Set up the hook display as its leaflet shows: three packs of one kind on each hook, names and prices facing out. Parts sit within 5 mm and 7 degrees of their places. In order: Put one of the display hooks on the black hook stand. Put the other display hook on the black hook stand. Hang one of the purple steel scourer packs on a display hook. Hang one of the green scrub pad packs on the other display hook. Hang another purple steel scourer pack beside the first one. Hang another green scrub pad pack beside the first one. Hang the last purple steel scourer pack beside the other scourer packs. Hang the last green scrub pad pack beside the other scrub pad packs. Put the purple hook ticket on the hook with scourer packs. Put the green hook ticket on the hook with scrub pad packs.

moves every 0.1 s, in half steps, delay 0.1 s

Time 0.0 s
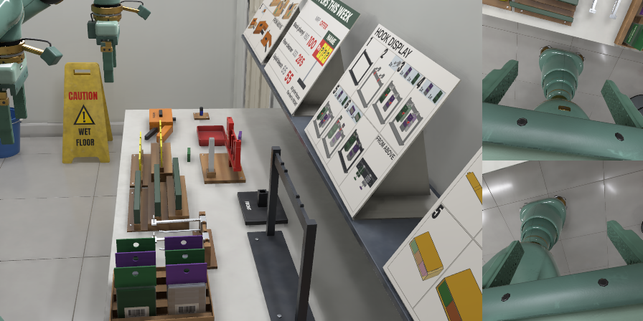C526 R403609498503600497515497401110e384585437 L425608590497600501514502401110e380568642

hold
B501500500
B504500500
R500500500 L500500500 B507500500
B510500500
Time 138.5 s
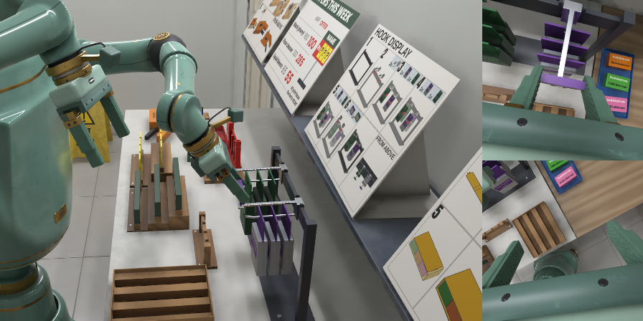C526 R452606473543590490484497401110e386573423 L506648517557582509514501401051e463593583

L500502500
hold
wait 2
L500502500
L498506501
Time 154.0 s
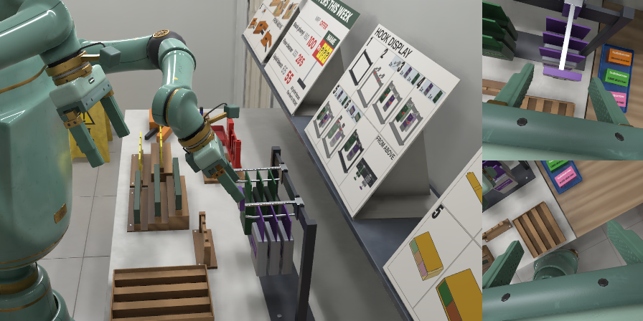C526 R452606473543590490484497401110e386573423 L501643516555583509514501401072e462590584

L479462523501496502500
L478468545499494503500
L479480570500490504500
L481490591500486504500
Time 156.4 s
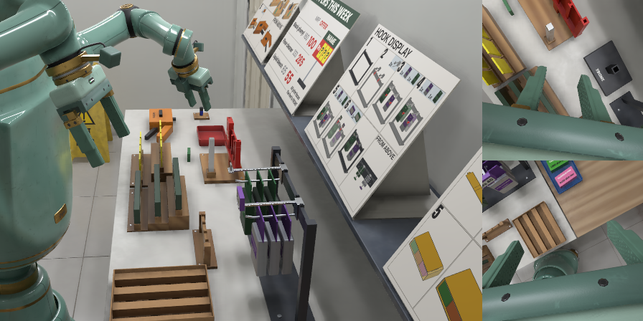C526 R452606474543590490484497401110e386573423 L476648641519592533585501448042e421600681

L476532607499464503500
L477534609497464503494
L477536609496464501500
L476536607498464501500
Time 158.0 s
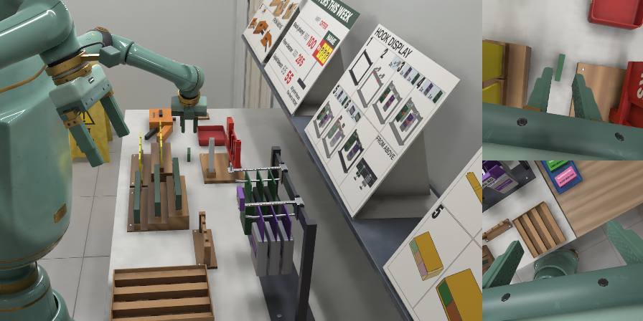C526 R452606474543590490484497401110e386573423 L465694695496595532600502507027e400615687

L498550505e523492500
L497534503e516496498
L498516501
hold
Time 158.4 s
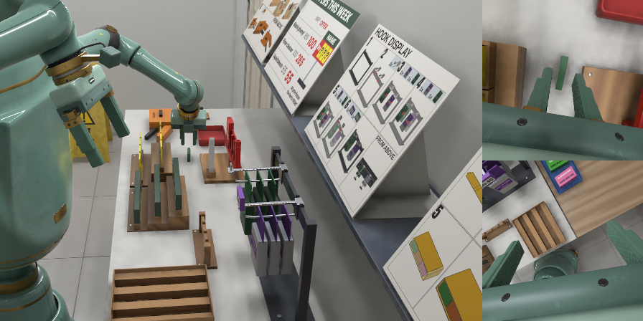C526 R452606474543590490484497401110e386573423 L465702695496595532600502507027e404614686

hold
L500504500
L501510502
L499516503
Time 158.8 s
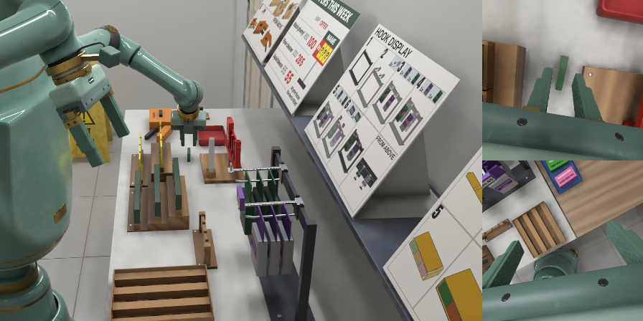C526 R452606474543590490484497401110e386573423 L465703696496595532600501507027e405614686

L501520502
L501524502
L500526504
L500526504
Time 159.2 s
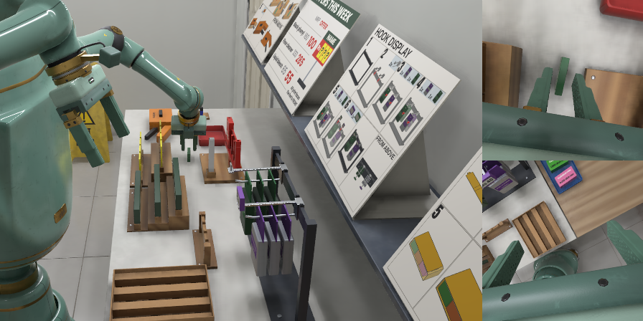C526 R452606474543590490484497401110e386573423 L465708696496595532600502507027e408614685

L499524503
L498518501
L501510502
L500506500498498501500
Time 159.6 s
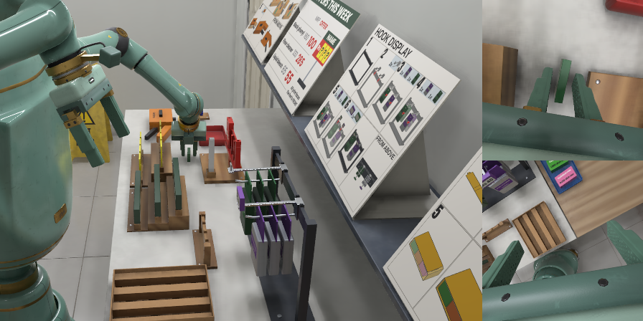C526 R452606474543590490484497401110e386573423 L465713697496595532600501507027e411615685

hold
L500498500500500500500
hold
L500498500500500500494
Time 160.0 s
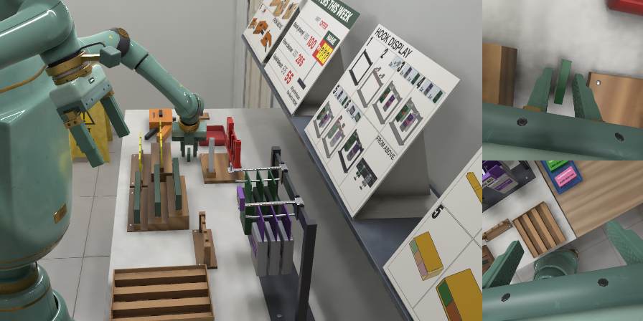C526 R452606474543590490484497401110e386573423 L465713697496595531600502508027e411615685

hold
L500500500500500500494
hold
L498500501500500500495
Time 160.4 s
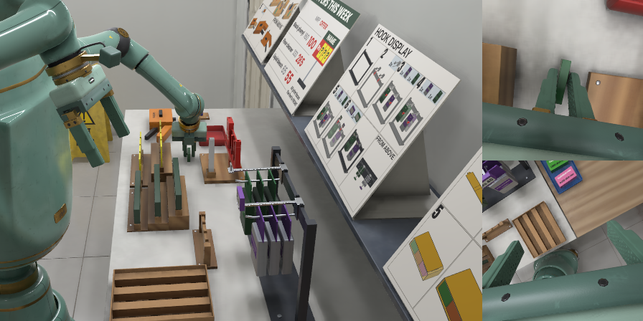C526 R452606474543590490484497401110e386573423 L466713697496595531600502508015e411615684

hold
L498500501499500498497
hold
L500498500500500500497
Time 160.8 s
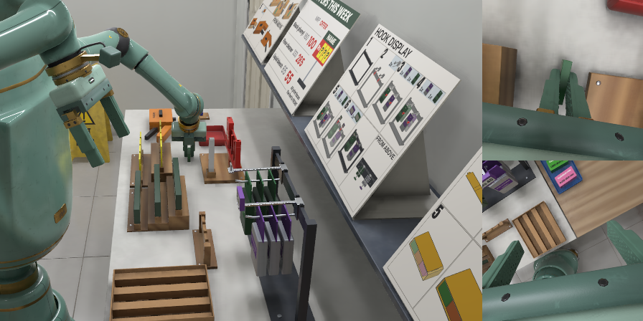C526 R452606474543590490484497401110e386573423 L465713697497595531600501508010e411615685

hold
hold
hold
L500496500
L500490500
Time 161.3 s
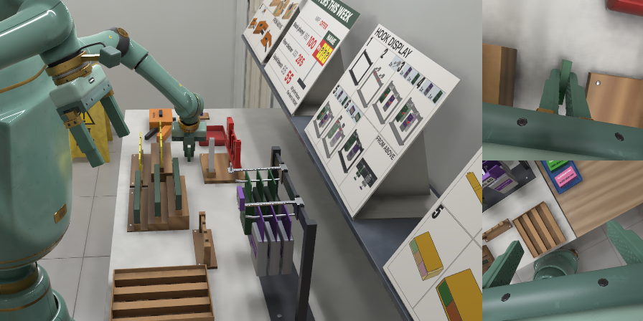C526 R452606474543590490484497401110e386573423 L465713697496595531600502508010e411615685

L497482499
L497476499
L497468499
L500460500
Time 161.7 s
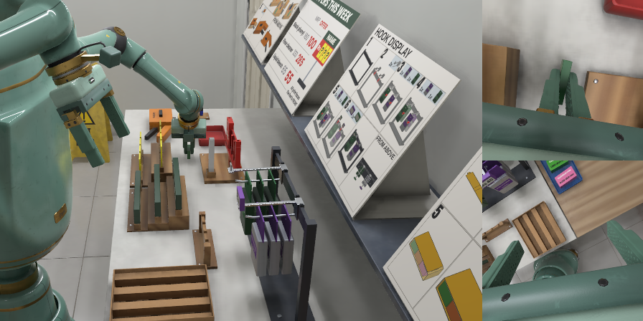C526 R452606474543590490484497401110e386573423 L465708697496595531600501508010e407614686

L502448499
L502438499
L499434498
L499432496
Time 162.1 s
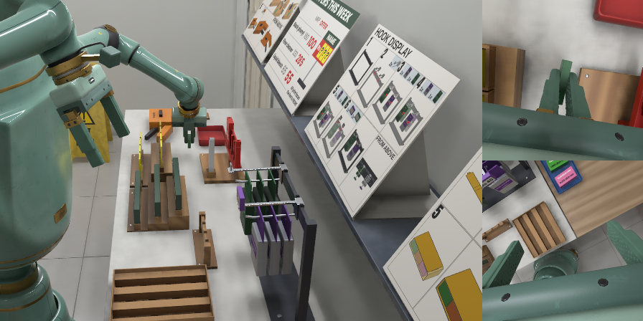C526 R452606474543590490484497401110e386573423 L466696696497595531600501507010e401614687

L499430498
L501428497
L502432495501502502500
L502436493501504502500
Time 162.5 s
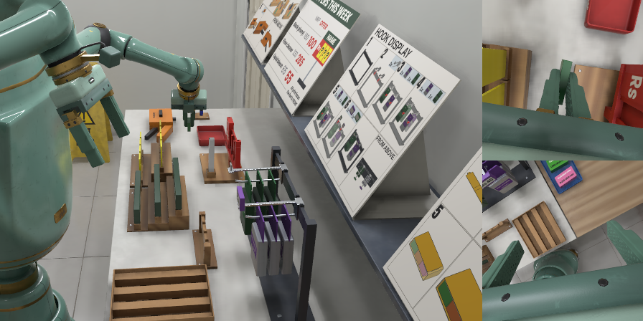C526 R452606474543590490484497401110e386573423 L466681696497595531600501507010e396613687

L504442483500510500500
L507450472500518500500
L510458464501524502500
L512462457501528502500
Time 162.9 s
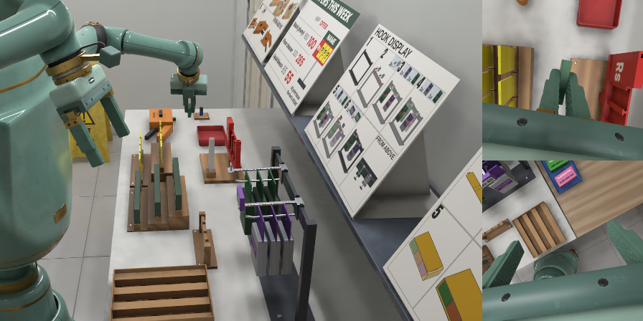C526 R452606474543590490484497401110e386573423 L466669691500595532600501497010e395612687

L511464455500532500500
L509466456500532500500
L511468455500530500500
L512470459500526500500
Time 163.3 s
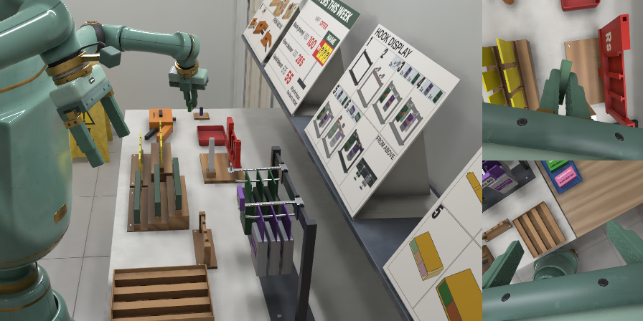C526 R452606474543590490484497401110e386573423 L468662682507595531596502473010e395612687

L510476470498520501500
L506484481498514501500
L503492490500508500500
hold
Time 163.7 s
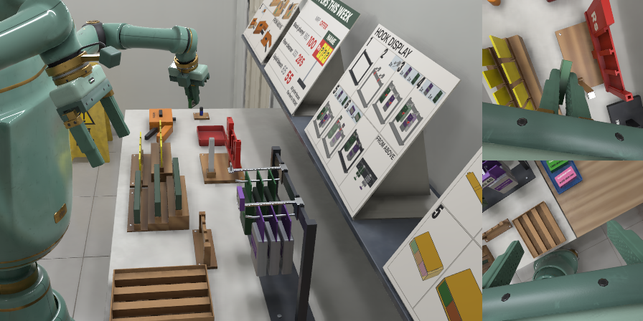C526 R452606474543590490484497401110e386573423 L470657676511595529592501460010e396611687

hold
hold
L502498489500506500500
L505496474500514500500
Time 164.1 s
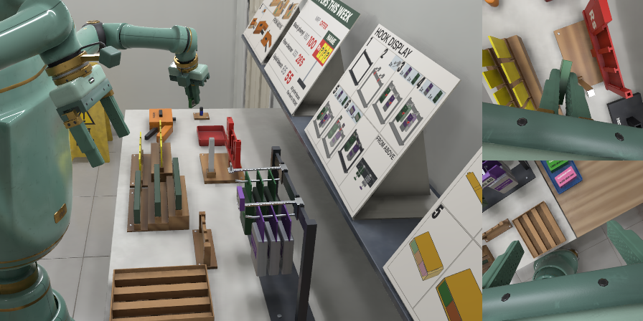C526 R452606474543590490484497401110e386573423 L470657675512595530591502458010e397611687

L510490460500524500500
L514486448500530500500
L516486441498534501500
L517486438498536501500
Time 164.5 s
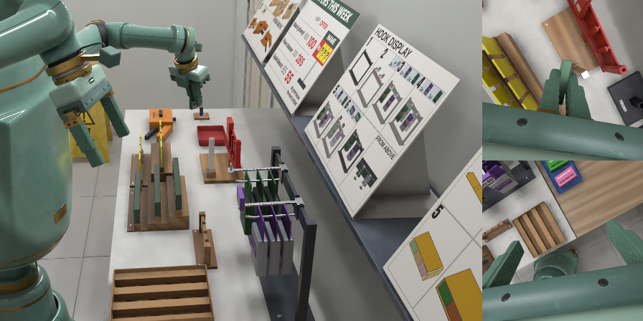C526 R452606474543590490484497401110e386573423 L472655665518595526580502440010e400611687

L517486436500536500500
L515486437500536500500
L515484437500538500500
L514482435500538500500
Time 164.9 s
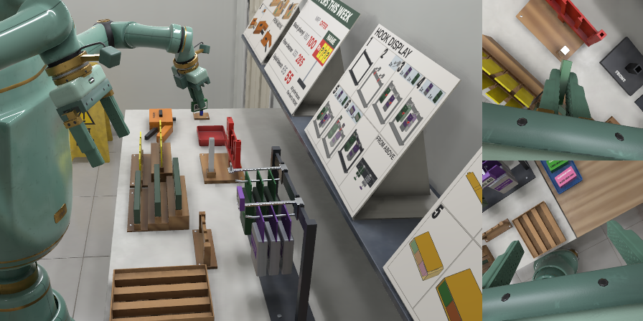C526 R452606474543590490484497401110e386573423 L475651652524595521560502420010e407610686

L516482434498536501500
L517484436498536501500
L517486436500536500500
L517486436499536498500
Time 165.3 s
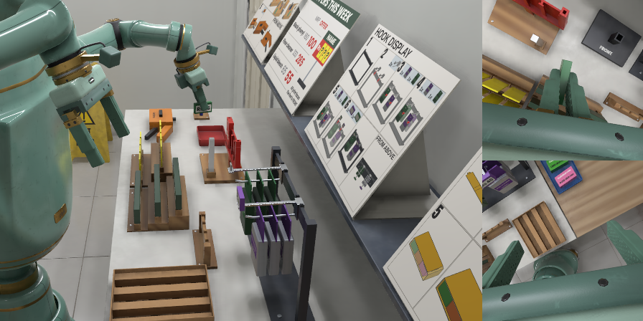C526 R452606474543590490484497401110e386573423 L479648638528595513536502407010e415608683

Re500500500 L517484438499536498500e537484486
L519482437498538501500
L517480438498538501500
L512484436500536500500
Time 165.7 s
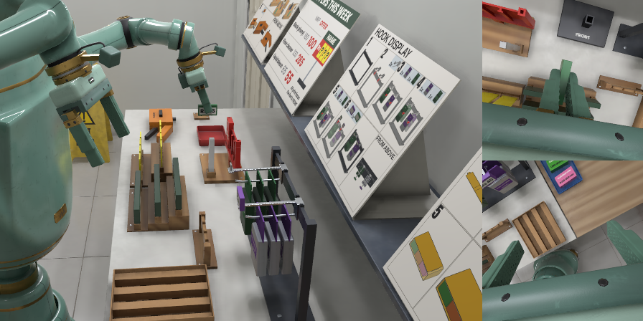C526 R452606474543590490484497401110e386573423 L482644625531595504508502400010e424605680

L512484436500536500500
L513484437500536500500
L513484437497536499500
L513486439499536498500
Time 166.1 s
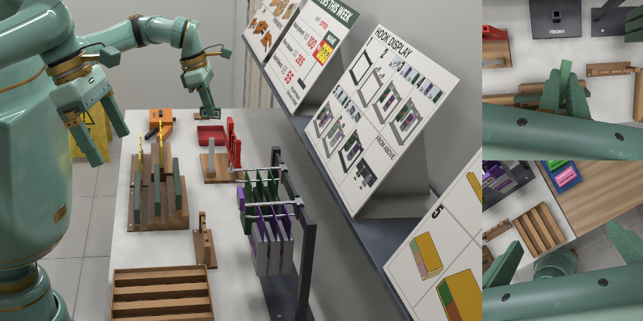C526 R452606474543590490484497401110e386573423 L486641612531595496481502402010e432603675

L514488441500536500500
L515492443500536500500
L515496443500536500500
L513496444499536498500
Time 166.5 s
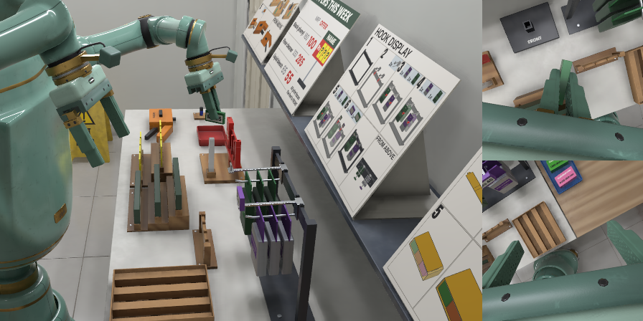C526 R452606474543590490484497401110e386573423 L489639600528595488455502411010e441602668

L512496446499536498500
L509496445500536500500
L509494445500536500500
L511496445501536497500
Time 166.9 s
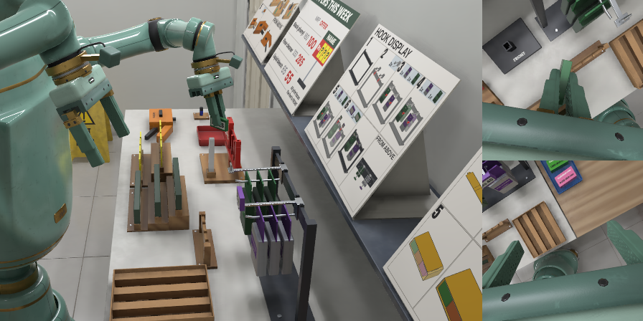C526 R452606474543590490484497401110e386573423 L492639589524595481432502427010e448602661

L511496445501536497500
L509496445500534500500
L509498445500534500500
L509498445499536498500
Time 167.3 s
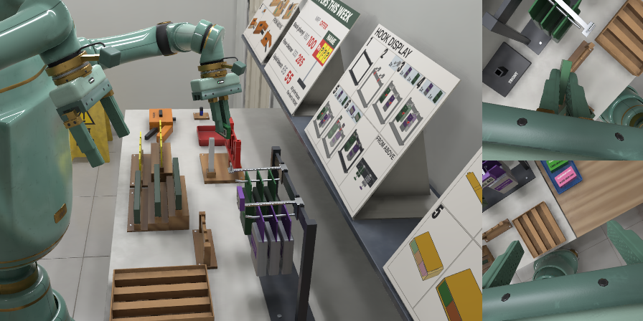C526 R452606474543590490484497401110e386573423 L496638577518595476415503448010e456603652

L511496445499536498500
L511496445499536498500
L510496447499534498500
L511498451499532498500
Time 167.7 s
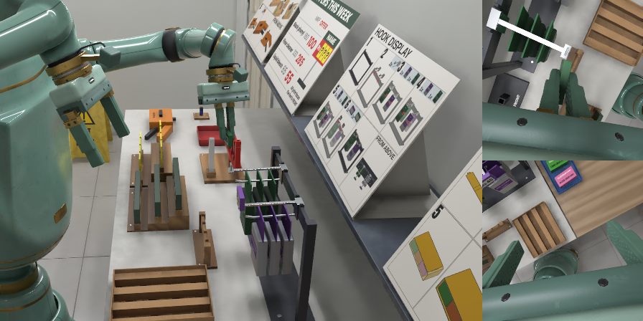C526 R452606474543590490484497401110e386573423 L499638565512595472404504473010e462604642

L509504462499524498500
L505510474499516498500
L501514487
L500516496500502500500
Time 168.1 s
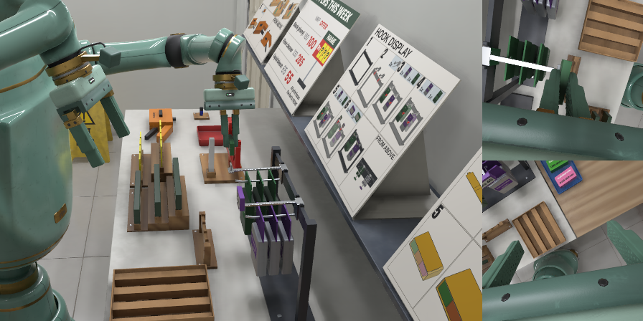C526 R452606473543590490484497401110e386573423 L501640559509595470401505486010e464606636

L501518497
L501518497
L499514498
L500508500
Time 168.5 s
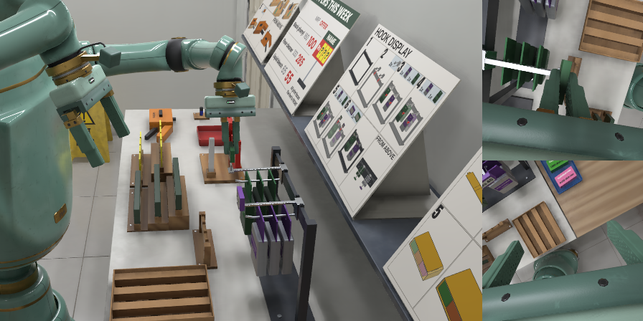C526 R452606473543590490484497401110e386573423 L501643558508595470401504486010e464608635

hold
L498500501
L498500501
hold
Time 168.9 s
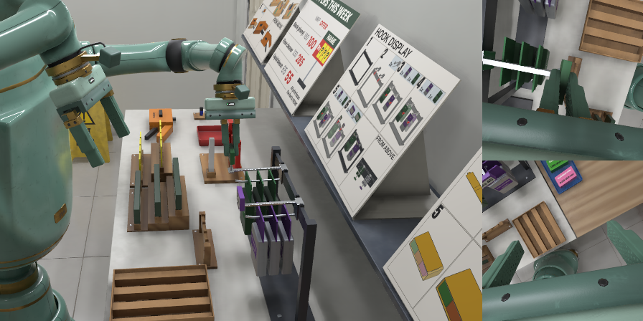C526 R452606473543590490484497401110e386573423 L501644559508595470401504486010e464609636

hold
L500502500
L498504501
L498506501
L499504503
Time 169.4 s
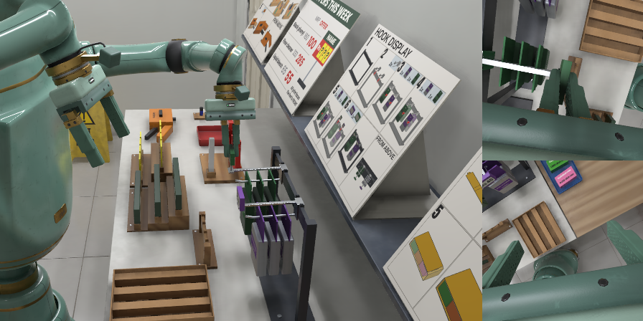C526 R452606473543590490484497401110e386573423 L501645559508595470401504486010e464609636

L501504502
L500506500
hold
L498500501
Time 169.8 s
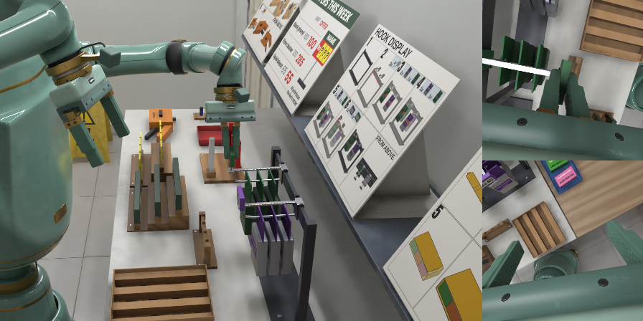C526 R452606474543590490484497401110e386573423 L502646559508595470401504486010e464610636

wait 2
L498500501
L497502499
hold
L500502500
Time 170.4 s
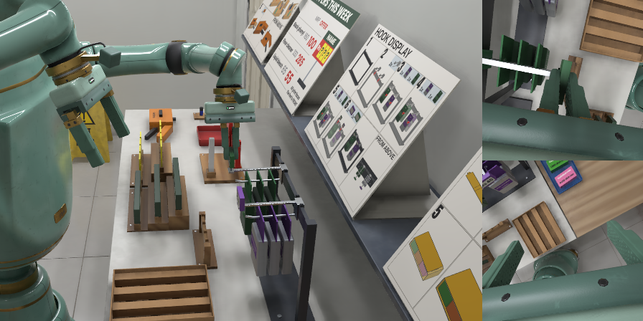C526 R452606474543590490484497401110e386573423 L501647559508595470401504486010e464610636

L500504500
L500504500
hold
hold
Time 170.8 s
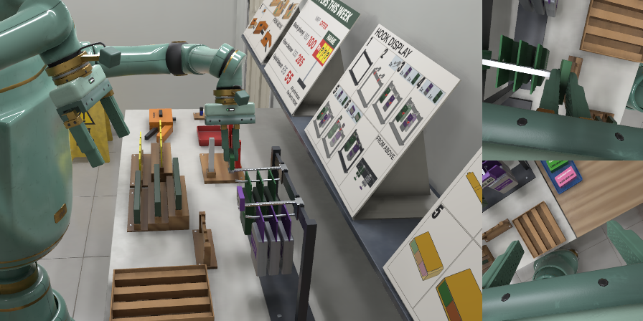C526 R452606474543590490484497401110e386573423 L501647559508595470401504486010e464611636

hold
L498504501
L498506501
L498508501
L499508498
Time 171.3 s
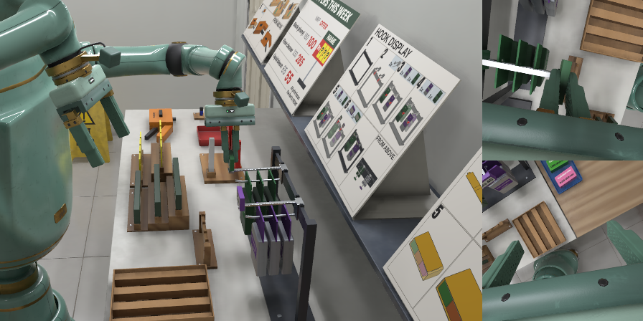C526 R452606474543590490484497401110e386573423 L501648559508595470401504486010e464612636

L499506498
L498506501
L498508501
L498508501
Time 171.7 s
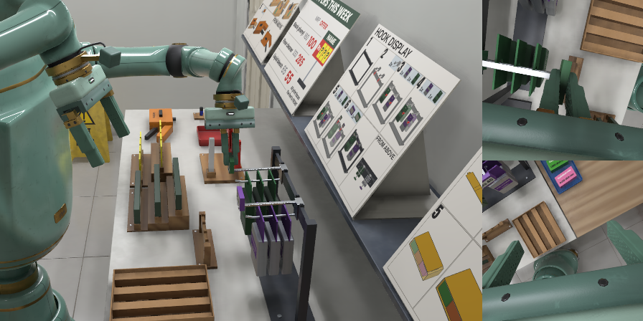C526 R452606474543590490484497401110e386573423 L501650559509595470401505486010e464613636

hold
hold
L498502501500500500522
hold
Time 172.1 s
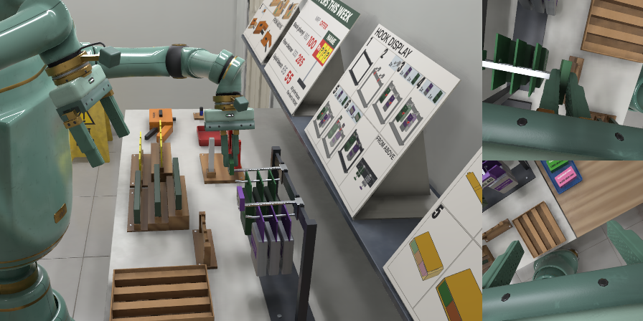C526 R452606474543590490484497401110e386573423 L501651559509595470401505486010e464613636

hold
hold
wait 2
L500494500
L499488503
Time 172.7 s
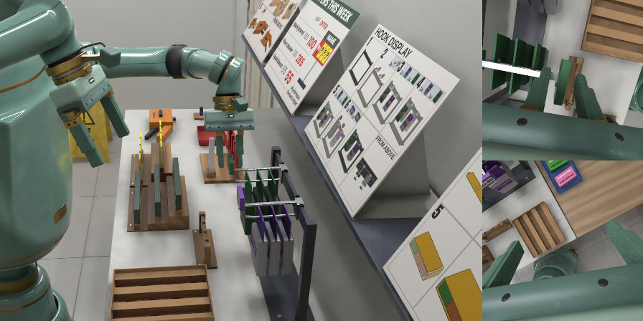C526 R452606474543590490484497401110e386573423 L501651559509595470401505486032e464613636

L497478503
L497470503
L498462505
L495460510
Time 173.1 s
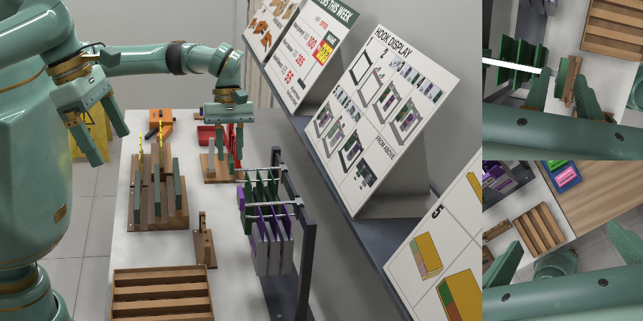C526 R452606474543590490484497401110e386573423 L501645560509595470401505486032e464609637

L493460515500498500500
L489460521501496502540
L481464535501492502540
L473472549500490500540
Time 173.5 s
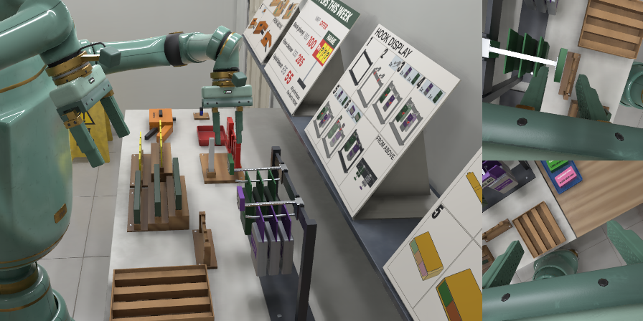C526 R452606473543590490484497401110e386573423 L498636565509595470402504483068e462604641

L467476560500486500540
L462478568501484502533
L458480571499484503500
L459480573499484503500
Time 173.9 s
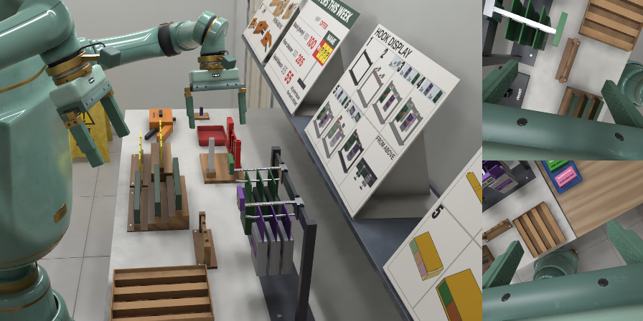C526 R452606474543590490484497401110e386573423 L490632579513595471404504472110e454602655

L457480574501482502500
L454482575501482502500
L456482576501482502500
L458482576499482503500
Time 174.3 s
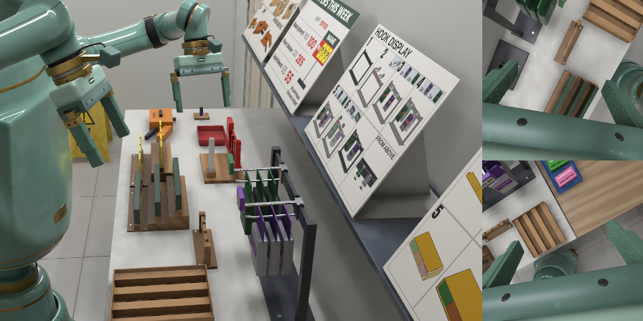C526 R452606474543590490484497401110e386573423 L481628595516595473409504459110e441600668

L458482576499482503500
L458482576501484502500
L458482576501484502500
L462482574501482502500
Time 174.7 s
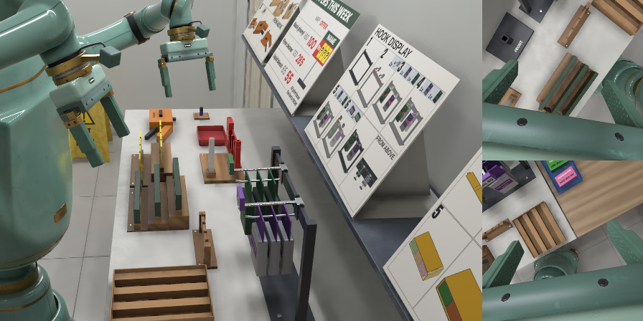C526 R452606474543590490484497401110e386573423 L471624611519595474415503447110e425602679

L465484567501484502500
L471486554501488502500
L478488538501492502500
L486492526501494502500
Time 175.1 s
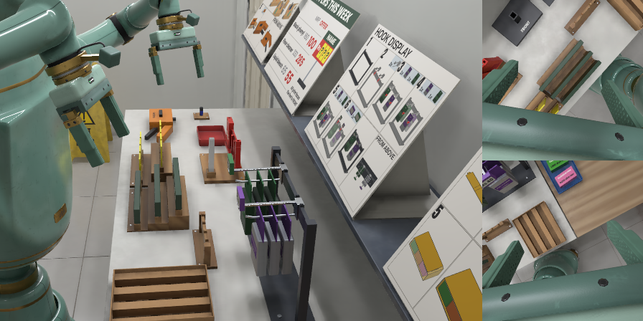C526 R452606474543590490484497401110e386573423 L465621623521595476421502439110e414604684

L492496514501496502500
hold
hold
hold
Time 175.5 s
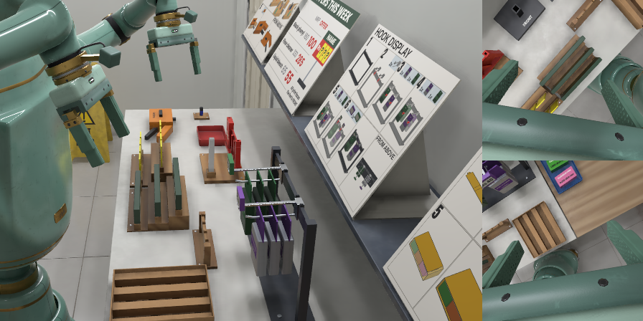C526 R452606474543590490484497401110e386573423 L464620624521595476422502438110e413605684

L500500500
hold
hold
hold
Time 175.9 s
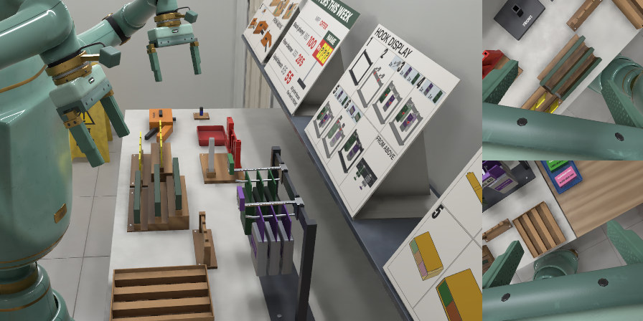C526 R452606474543590490484497401110e386573423 L464620624521595476422501438110e413605684

hold
hold
hold
hold
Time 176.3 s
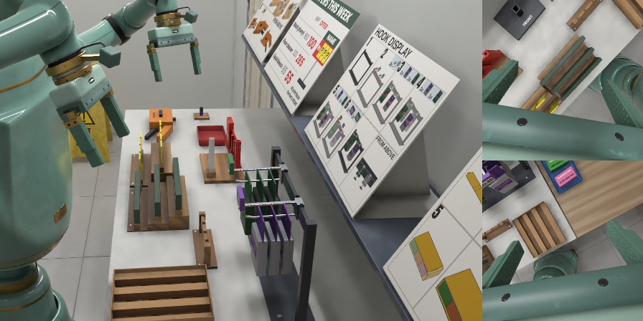C526 R452606474543590490484497401110e386573423 L464620624521595476422501438110e413605684

done
